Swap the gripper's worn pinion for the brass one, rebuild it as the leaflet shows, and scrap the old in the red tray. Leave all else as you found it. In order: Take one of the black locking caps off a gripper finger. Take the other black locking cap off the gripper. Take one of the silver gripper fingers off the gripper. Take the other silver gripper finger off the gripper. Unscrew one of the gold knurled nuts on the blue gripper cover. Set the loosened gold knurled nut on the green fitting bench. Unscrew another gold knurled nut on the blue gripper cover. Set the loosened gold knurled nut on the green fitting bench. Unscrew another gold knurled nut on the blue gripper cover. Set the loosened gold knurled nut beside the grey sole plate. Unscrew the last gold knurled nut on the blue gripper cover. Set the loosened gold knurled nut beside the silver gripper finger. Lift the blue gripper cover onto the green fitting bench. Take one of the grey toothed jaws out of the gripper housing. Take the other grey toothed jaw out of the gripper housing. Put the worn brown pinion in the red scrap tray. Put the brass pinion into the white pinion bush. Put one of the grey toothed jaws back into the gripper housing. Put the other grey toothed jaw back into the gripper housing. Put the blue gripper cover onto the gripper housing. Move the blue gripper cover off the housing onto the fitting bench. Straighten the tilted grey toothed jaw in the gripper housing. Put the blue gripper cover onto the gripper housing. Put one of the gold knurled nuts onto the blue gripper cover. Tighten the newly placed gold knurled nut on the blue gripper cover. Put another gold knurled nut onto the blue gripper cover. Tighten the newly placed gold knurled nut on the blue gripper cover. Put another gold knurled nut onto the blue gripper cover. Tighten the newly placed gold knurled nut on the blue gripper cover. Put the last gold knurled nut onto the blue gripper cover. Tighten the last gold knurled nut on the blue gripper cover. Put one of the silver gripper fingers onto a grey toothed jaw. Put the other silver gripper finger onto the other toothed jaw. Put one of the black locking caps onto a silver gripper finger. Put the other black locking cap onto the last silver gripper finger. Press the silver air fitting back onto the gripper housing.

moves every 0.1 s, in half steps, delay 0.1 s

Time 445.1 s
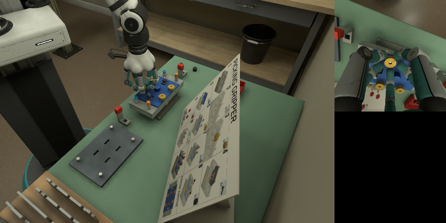C547 R476632413500600500588500547030t500477647i522493647m514519647r486519647l478493647e413489420

R497498500500398500500
R497498500500400500500
R497498500500400500500l499500500
R499498501500398500500
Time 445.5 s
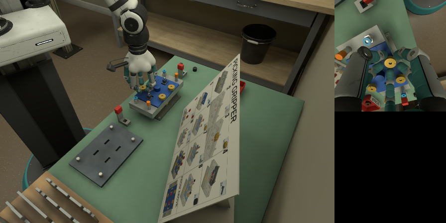C547 R476632413500600500530500596030t500477647i522493647m514519647r486519647l478493647e413489420

R499500501501398499500
R497500500501400499500
R496502499500400500500
R497502500499400499500t500502500i498500500m499499500r501499500l502501500
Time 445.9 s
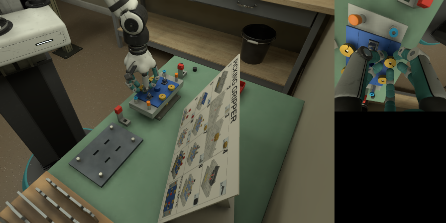C547 R476633413500600500462500593030t500477647i522493647m514519647r486519647l478493647e413489419

R499502501499412499500t500505500i495501500m497496500r503496500l505502500
R497500500500430500500
R497500500500460500500t500505500i495502500m497496500r503496500l505502500
Rt500505500i495502500m497496500r503496500l505502500
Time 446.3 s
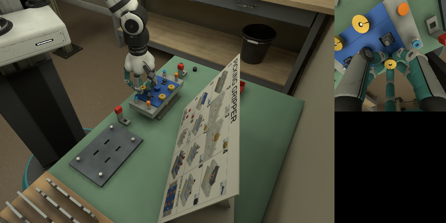C547 R476633413500600500411500546025t500480647i520493647m512517647r487517647l480494647e414490420

R496498502500498500500t500501499i498501499m499498499r502498499l502501499
Rt500506496i490503494m494491494r507491494l510503494
Rt500512492i482506488m489484488r512485488l518506488
Rt500516490i478507485m486481485r514481485l522508485
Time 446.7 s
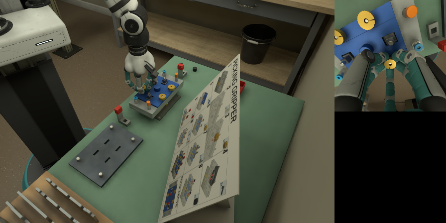C547 R476633413500600500406500535021t500482647i518494648m511515647r489515648l482494648e414490420

Rm487482486r513482486l521508486
R497496500500516500500t500515492r512482487
R497496500500546500500m488482487l520508487
R497496500500572500500i479507487
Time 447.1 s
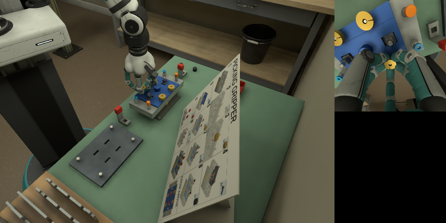C547 R476634413500600500407500537018t500483646i516494646m510514646r490514646l484494646e414490420

R497496500500590500500
R497496500500598500500
R497496500500600500500
R497496500499600499500
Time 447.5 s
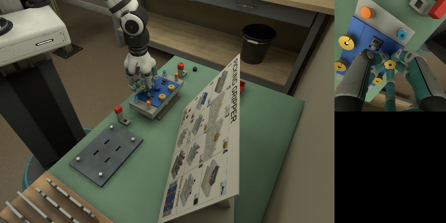C547 R476634413500600500451500587018t500483646i516494646m510514646r490514646l484494646e414490419

R497496500499602499500
R497496500500602500500
R497498500500600500500
R497498500500600500500
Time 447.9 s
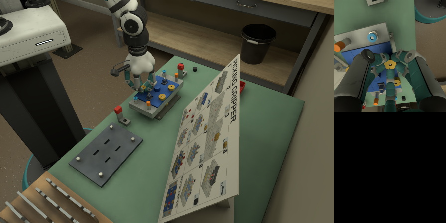C547 R476634413500600500527500596018t500483646i516494646m510514646r490515646l484494646e414490420

R497496500500602500500
R497496500500602500500
R497498500500602500500m487483487r510481487
R497498500500602500500
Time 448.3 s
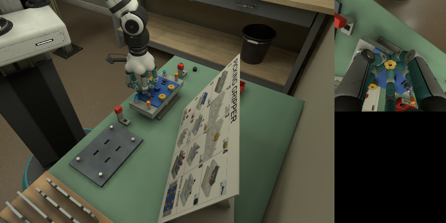C547 R476634413500600500587500550018t500483646i516494646m510514646r490515646l484494646e414490420

R497496500500600500500
R497496500500600500500
R497498500500602500500
R497498500500602500500
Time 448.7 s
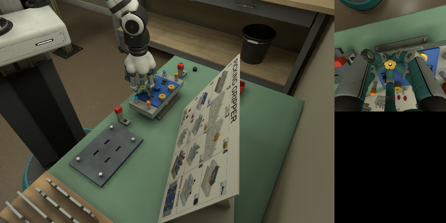C547 R476634413499600500597501475018t500483646i516494646m510514646r490514646l484494646e414490420

R497496500499600499500
R497496500499600499500
R497498500500602500500
R497498500500602500500
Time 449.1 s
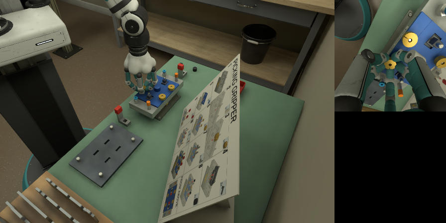C547 R476634413500600500551500414018t500483646i516494646m510514646r490514646l484494646e414490420

R497496500500602500500
R497498500500600500500
R497498500500594500500t500508496i489504494m494491494r506490494l511505494
R497496500499582499500t500499500i499500500m500499500r501500500l501500500
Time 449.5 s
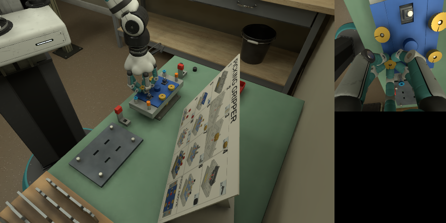C547 R476634413499600500475500403018t500483646i516494646m510514646r489514646l484494646e414490419

R497496500499556499500i501500500m500501500r500501500l499500500
R497496500500524500500m500501500
R497496500500490500500t500500499i500500499m500501499r499500499l500500499
R497492500500456500500t500499499i501500499r499500499l499500499
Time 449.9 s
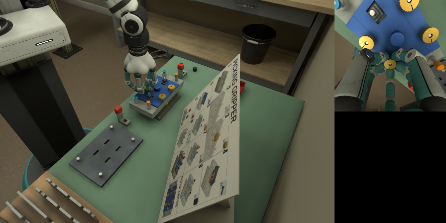C547 R476634413500600500438500422022t500481647i518493647m511515647r489516647l482494647e414490419

R497492500500428500500t500497499i503499499m502503499r497502499l497499499
R497494500500410500500t500496500r498502500
R497496500501402499500t500498500m502502500
R497496500501400499500m501501501
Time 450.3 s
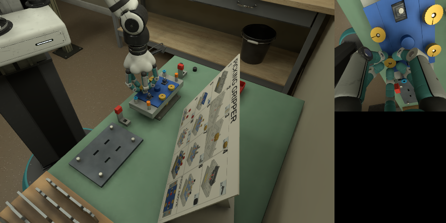C547 R476633413499600500473500404025t500479646i520493646m512517646r487517646l480493646e413490420

R497498500500398500500
R497498500500398500500i501500501r500501501l499500501
R499498501500400500500t500499501
R497498500500400500500
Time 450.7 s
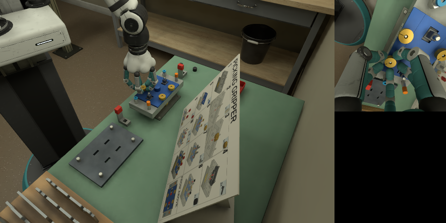C547 R476632413500600500557500418029t500477646i521493646m513519646r486518646l478493646e413489419

R497498500500398500500
R497498500500398500500m501500500
R499498501500400500500r500502500
R499498501500400500500
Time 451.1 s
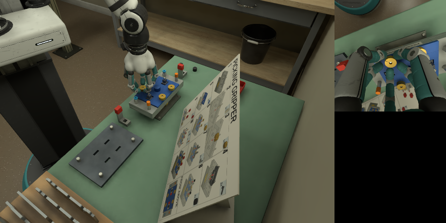C547 R476632413500600500598500481030t500476647i522493647m513519646r487518647l478493647e413489420

R497498500501398499500
R497498500501398499500
R497498500500400500500
R497498500499400499500
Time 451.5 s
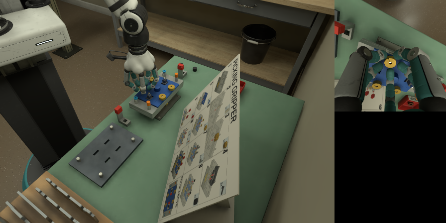C547 R476632413500600500583500556031t500476647i522493647m514519646r486519647l478493647e413489419

R497498500499398499500
R497498500500398500500
R497498500500400500500
R497500500500400500500
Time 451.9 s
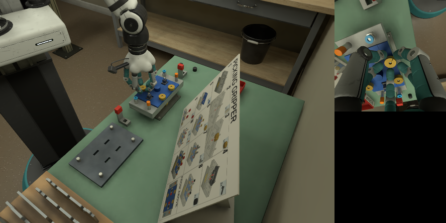C547 R476632413500600500520500598031t500476647i522493647m514519646r486519647l478493647e413489420

R497500500500398500500
R497502500500398500500
R497502500500400500500
R499502501500408500500t500504500i497501500m498498500r502497500l503501500
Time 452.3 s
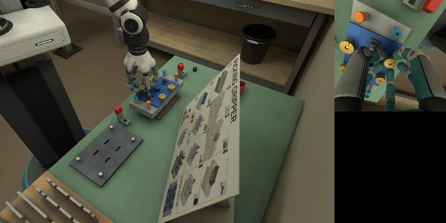C547 R476633413500600500445500584031t500476647i522493647m514519646r486519647l478493647e414490419

R497502500500420500500t500506500i495502500m497497500r503496500l505502500
R497500500501444499500m497497500r503496500
R497498500501474499500t500506500i495502500m497496500r503495500l505502500
Rt500501500i495502500m497496500r503495500l501500500
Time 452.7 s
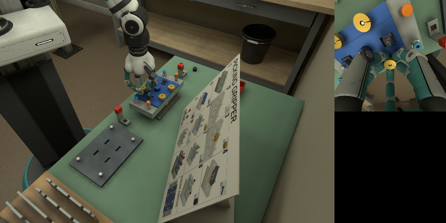C547 R476634413500600500408500539023t500481647i519494647m512516647r488516647l481494647e414490419

Rt500502499i499500499m499499499r501498499l502501499
Rt500508496i491503495m495492495r506492494l510503495
R497500500499516499500t500514492i484505489m490487490r511486489l518506489
R497498500500542500500l517506490
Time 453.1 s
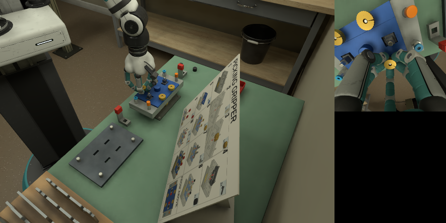C547 R476634413500600500407500537020t500482647i517494647m511515646r489515647l482494647e414490419

R497496500500568500500t500512493i485505491
R497496500500590500500l516504491
R496496502500600500500t500513493i484506490m489486490r511484489l519504489
R497496500500604500500t500515492i482507489m487485489r512482488l521504488
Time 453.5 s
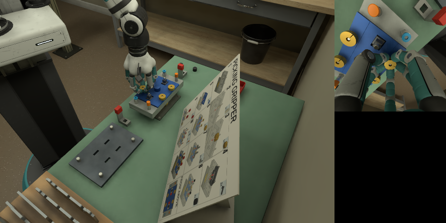C547 R476634413500600500435500576019t500483646i516494646m511514646r490515647l483495646e414490419

R499496501499604501500t500516491i480508487m486483487r513481486l523505486
R499496501499604501500i480507487
R497496500500604500500
R497496500500604500500m486484487
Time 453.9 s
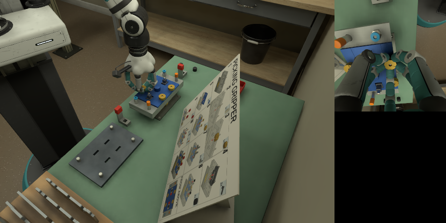C547 R476634413500600500518500598019t500483646i516495646m511514646r489514646l483495646e414490419

R499496501500604500500
R499496501500604500500
R497496500500604500500
R497496500500604500500
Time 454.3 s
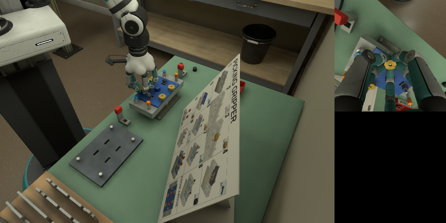C547 R476634413500600500578500563019t500483646i516495646m511514646r489514646l483495646e414490419

R497496500500604500500
R499496499500604500500
R499496499500604500500
R497496500500604500500
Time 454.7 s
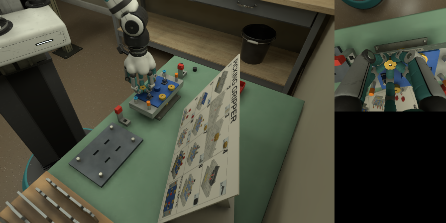C547 R476634413499600500598501478019t500483646i516495646m511514646r490514646l483495646e414490419

R497496500500604500500m485485487l522504486
R499496499500604500500
R499496499500604500500
R497496500499604499500
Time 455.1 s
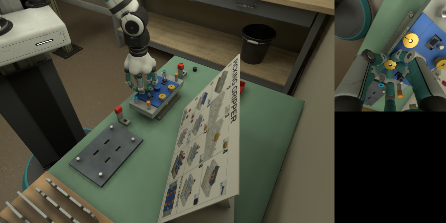C547 R476634413499600500552501415019t500483647i516495646m510514646r489514646l483494646e414490419

R496496499499604499500
R496496499500604500500
R497498500500604500500
R497498500500598500500
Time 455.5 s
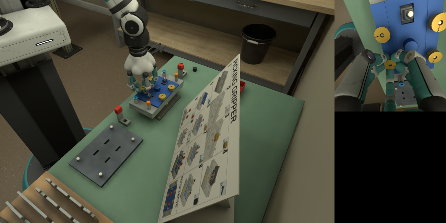C547 R476634413500600500485500401019t500483647i516494646m510514646r490514646l483494646e414490419

R497496500500582500500
R497496500500556500500i481509487l523504486
R497496500499526499500
R496496499499508499500i482512487r509479486
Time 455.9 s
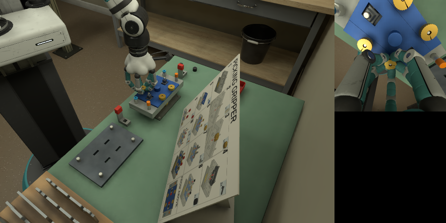C547 R476634413500600500430500429018t500483646i515492646m511514646r492516646l484495646e414490419

hold
hold
Rt500509495i489507494m491491494r505488493l512503493
Rt500501500i499501500m499499500r501499500l501500500
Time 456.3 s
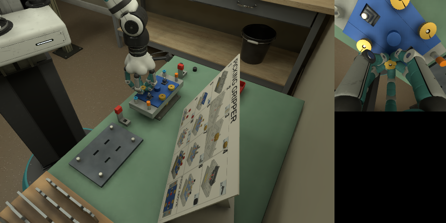C547 R476634413500600500429500430018t500483646i515492646m511514646r492516646l484494646e414490419

Rt500499500i501500500m500501500r500501500l499500500
R497498500m500501500r500501500
Rt500500499i500500499m500501499l500500499
Rt500500499i501500499m500501499r499501499l500500499
Rt500496499i504499499m502503499r497503499l497499499
Rl496499499
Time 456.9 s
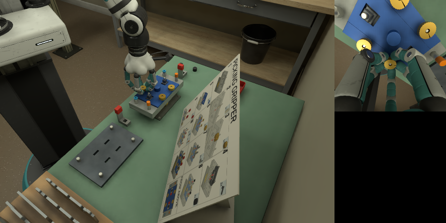C547 R476634413500600500429500430023t500481647i517491646m512515646r491517647l482494646e414490419

Rm502502500r498502500l497499500
Ri502501501m501501501r499501501
Ri501502501r498500501l499500501
Ri501502501m500501501
Rr498499500
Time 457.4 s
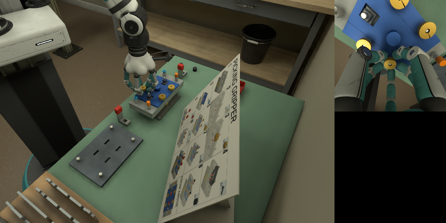C547 R476634413500600500429500430030t500477646i522492646m514518646r488520647l478493646e414490419

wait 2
R497486500
R497474500
R497462500
R497456500
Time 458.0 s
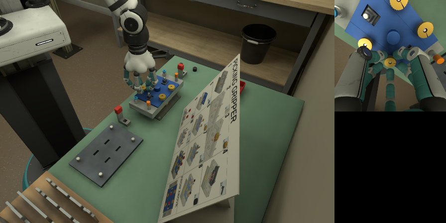C547 R476631413500600500429500430030t500477646i522492647m514519647r486519646l478493646e412489420

R497464500
R497476500
R497488500
hold
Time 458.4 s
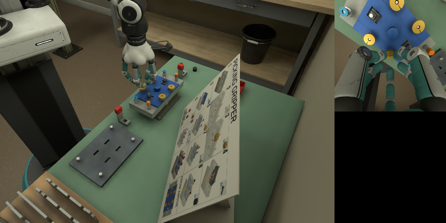C547 R476624413500600500429500430030t500477646i522492647m514519647r486519646l478493646e408485420

hold
Rt500499501i501500500l499500500
Rt500490504i514496504m505508503r494508503l487496504
Rt500469507i545486506m518525506r482525506l460487506
Rt500451504i565479498m531543504r469543504l427476494
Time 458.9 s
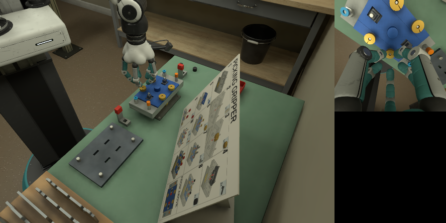C547 R476624413500600500429500430039t500472649i528491649m516522648r484522648l472491649e408485420

Rt500445497i575476480m533546498r467546498l426476483
Rt500460494m524533494r476533494l450484481
Rt500479494l477492485
Ri512496490l492497493
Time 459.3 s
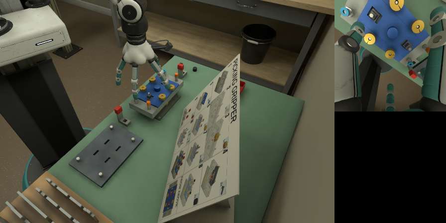C547 R476624413500600500429500430155t500413648i604466636m550569649r450569649l396466637e408485420

Rt500499499i506498495l494498495
R497498500500498500500t500506500m500500499r500499499l491497492
R493498496500488500500t500510500m497496500r503496500l492498493
R487498488500472500500t500513500m495494500r504493500
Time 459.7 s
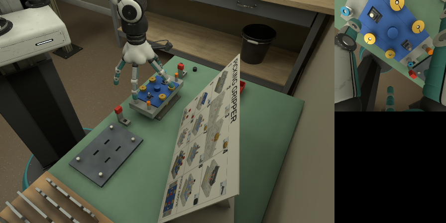C547 R476624413500600500430500429158t500413647i613463629m552572647r448572647l392464633e408485420

R478498477500450500500t500510500m494492500r506492500
R469498468500430500500t500507500m494492500r506492500
R463496463500416500500t500505500m494491500r506492500
R462496462500410500500t500504500m494491500r506491500
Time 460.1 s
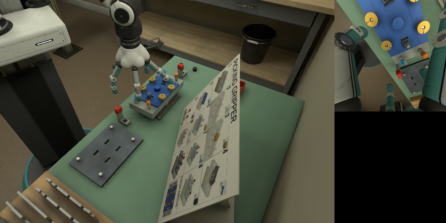C547 R471624407500600500467500406135t500426647i613463629m545562647r455562647l390464632e406484418

R463498460500410500500t500504500m494491500r506491500
R463500460500410500500t500505500m494492500r506491500
R462504462500410500500t500506500m494492500r507491500
R463510463500412500500t500507500m494491500r507491500
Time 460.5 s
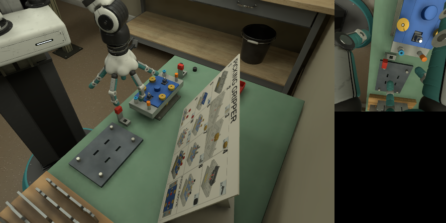C547 R464624399500600500527500404118t500430647i613463629m539553647r461553647l389464631e402482414

R468520467500424500500t500508500m494491500r507491500
R474528473499438501500t500508500m493491500r507491500
R481526482497456500500t500508500m493491500r507491500
R488518489499474499500t500508500m493491500r507490500
